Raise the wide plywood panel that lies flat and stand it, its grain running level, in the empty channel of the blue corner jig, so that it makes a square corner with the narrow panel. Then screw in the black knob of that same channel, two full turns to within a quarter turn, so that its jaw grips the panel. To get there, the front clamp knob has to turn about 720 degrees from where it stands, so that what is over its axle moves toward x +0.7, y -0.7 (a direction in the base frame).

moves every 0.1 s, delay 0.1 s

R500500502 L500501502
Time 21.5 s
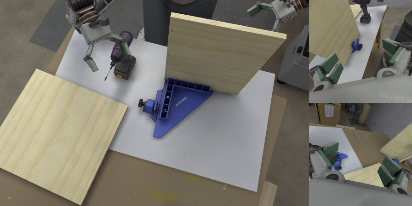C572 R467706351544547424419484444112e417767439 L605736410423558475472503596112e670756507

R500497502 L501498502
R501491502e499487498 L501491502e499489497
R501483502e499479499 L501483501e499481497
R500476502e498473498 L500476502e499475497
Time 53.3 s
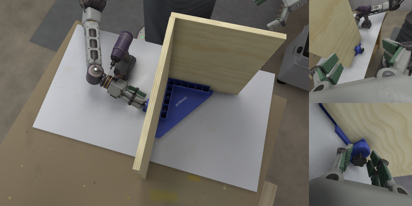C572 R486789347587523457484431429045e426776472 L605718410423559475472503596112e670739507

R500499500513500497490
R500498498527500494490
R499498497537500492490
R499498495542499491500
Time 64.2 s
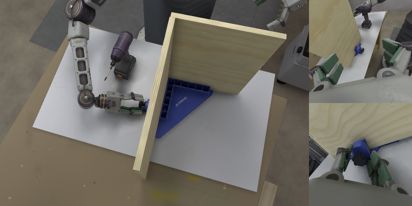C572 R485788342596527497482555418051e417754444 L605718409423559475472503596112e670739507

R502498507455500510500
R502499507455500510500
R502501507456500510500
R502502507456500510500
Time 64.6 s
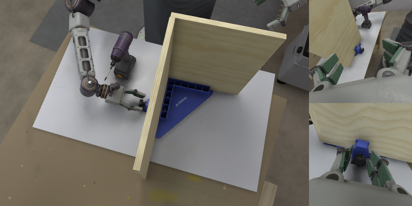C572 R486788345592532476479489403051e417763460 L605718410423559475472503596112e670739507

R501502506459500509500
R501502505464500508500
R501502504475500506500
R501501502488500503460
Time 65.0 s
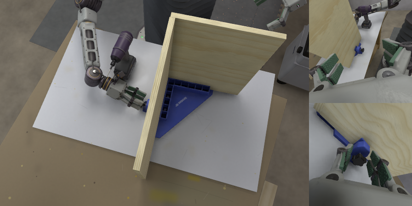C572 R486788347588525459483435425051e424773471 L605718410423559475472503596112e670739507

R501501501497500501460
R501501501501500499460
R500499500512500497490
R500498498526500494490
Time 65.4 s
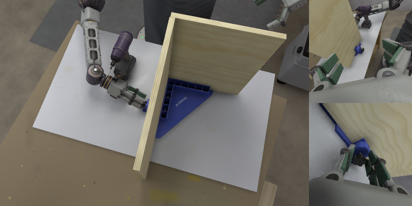C572 R486789347588524458484433427040e423772470 L605718410423559475472503596112e670739507

R500497497535500491490
R499498496541500490500
R499499496543499490500
R499499496545499489500
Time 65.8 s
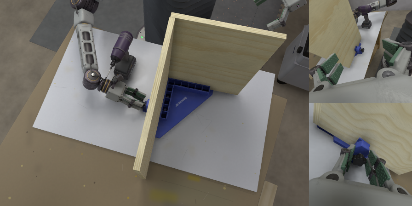C572 R486788345591532474478483404040e416762458 L605718409423559475472503596112e670739507

R500501496546499489500
R500501496545499490500
R499502497542498491500
R500502499538498491500
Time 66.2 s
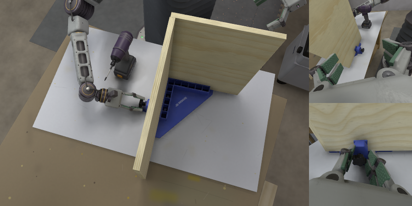C572 R485788342596527497481557420040e418754442 L605718409423559475472503596112e670739507

R500500500526499493500
R500499502512499497511
hold
hold
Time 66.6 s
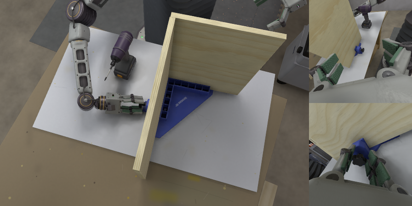C572 R485789341598522504485576437045e420753438 L605718409423559475472503596112e670739507

hold
hold
hold
hold
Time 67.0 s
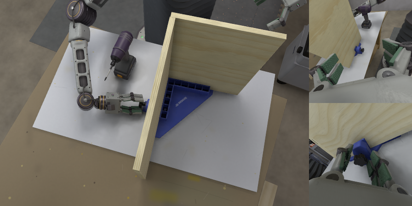C572 R485788342598521504486576436051e420753438 L605718410423559475472503596112e670739507

hold
R501500501
hold
hold
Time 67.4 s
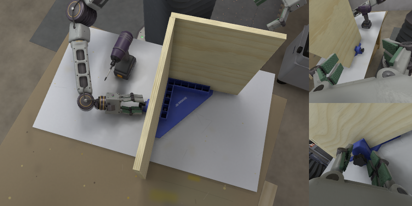C572 R485788341598521504486576436051e420754437 L605718410423559475472503596112e670739507

R501500502497500500500
R501500503484500503500
R501499505470500507500
R502497506462500509500
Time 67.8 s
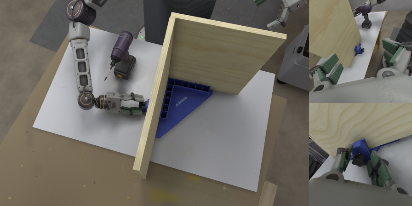C572 R485789342596526498483558421051e418754441 L605718409423559475472503596112e670739507

R502497507459500510500
R502499507457500510500
R502499507456500510500
R502501507456500510500
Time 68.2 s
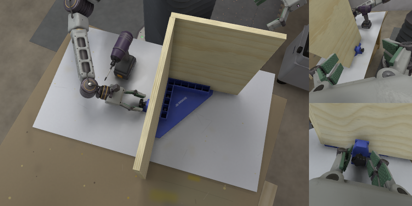C572 R486788345591533476479487403051e415759456 L605718410423559475472503596112e670739507

R501502507456500510500
R501502506460499509500
R501502505466499507500
R501502503477500504500
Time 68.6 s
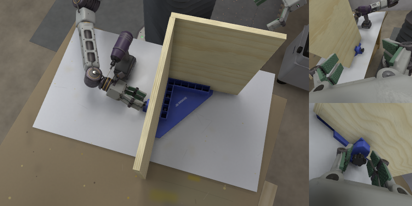C572 R486788347588526461483439422051e422771469 L605718410423559475472503596112e670739507

R501502502490500502460
R501500501498500501460
R501500501502500500460
R500499500514500496460
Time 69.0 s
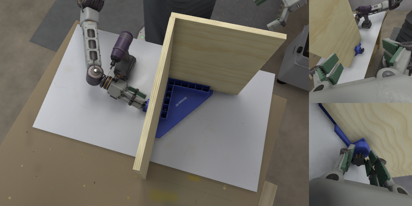C572 R486789347588524459484433427040e423773470 L605718409423559475472503596112e670739507

R500497498528500493500
R500497497538500491500
R499497496544500490500
R499498496545499490500
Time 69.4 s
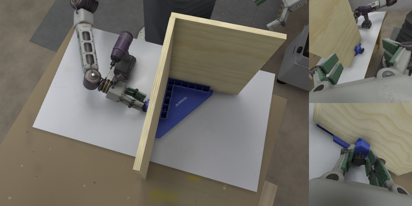C572 R486788345591531473478481404039e417763460 L605718409423559475472503596112e670739507

R499499496545499490500
R499500496545499490500
R499501496543498491500
R499501497540498491500
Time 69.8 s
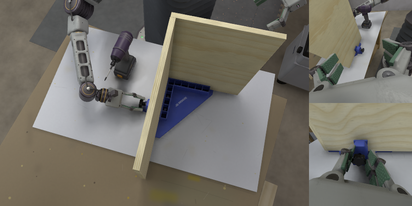C572 R485788342596528494480548415039e417754444 L605718410423559475472503596112e670739507

R499500498535498492500
R500499499523499494500
R500498501510499497512
hold
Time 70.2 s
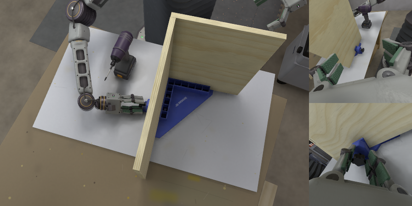C572 R485789341598521504486577438041e420753437 L605718409423559475472503596112e670739507

R500498502499499500500
R501500503487499503500
R502499504472500506500
R502499506464500508500
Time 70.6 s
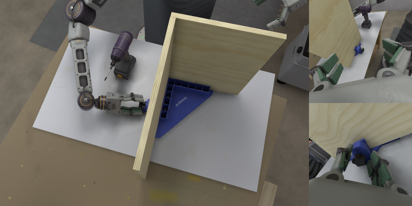C572 R485788342597525500483562424051e418752440 L605718409423559475472503596112e670739507

R501498507461500509500
R501498507458500509500
R502499507456500510500
R502500507456500510500
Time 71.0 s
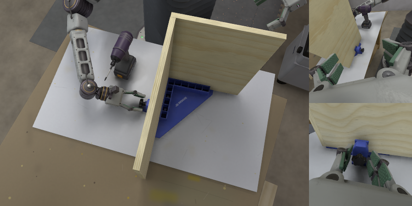C572 R486788344593533481479502402051e415757454 L605718410423558475472503596112e670739507

R502501507455500510500
R502503506457500509500
R501503505462500508500
R501502504473500506500
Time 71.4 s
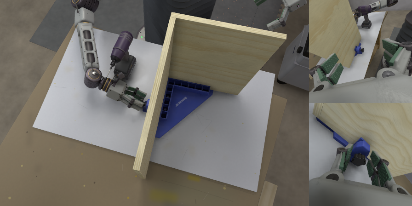C572 R486788346588526461483441421051e421770468 L605718410423559475472503596112e670739507

R501501503487500503460
R501500502496500501460
R500500501500500500460
R500498499510500497460
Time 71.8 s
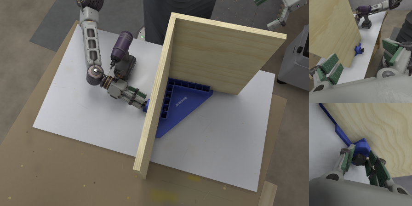C572 R486789347588524458484432428040e423772471 L605718410423559475472503596112e670739507

R499497497525500494500
R499497496536500492500
R499497495542500490500
R499498494545500490500
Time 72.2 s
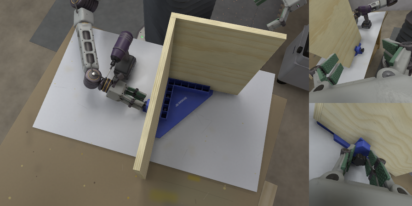C572 R486788345591531472479476405040e416763461 L605718410423559475472503596112e670739507

R499499494546499490500
R499500495545499490500
R499501495542499491500
R499502496540499491500
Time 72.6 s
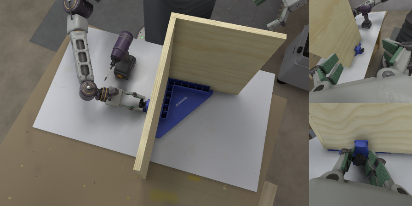C572 R485788343595529492480542411040e416753445 L605718409423559475472503596112e670739507

R499502497538499491500
R499501498530499493500
R500500500517499496500
R500499501506499498511
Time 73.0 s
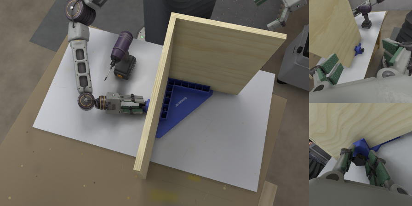C572 R485789341598521504486576437040e420752437 L605718409423559475472503596112e670739507

hold
hold
R500500502500500500500
hold
hold
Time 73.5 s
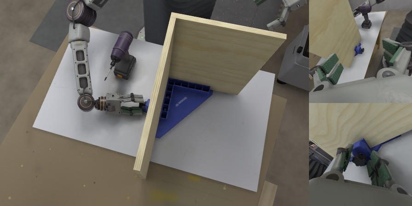C572 R485789341598521505487577437051e420752436 L605718410423559475472503596112e670739507

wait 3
R496499502498500501504
R490497502495500501534
R482492502492500502500
R475486501488500503500
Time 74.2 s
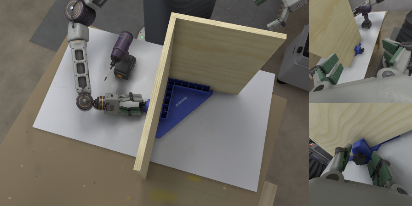C572 R482788341598522503486574434073e418751438 L605718409423559475472503596112e670739507

R472476498486500503500
R471468496485500503500
R472463494485500503500
R473464494485499503500
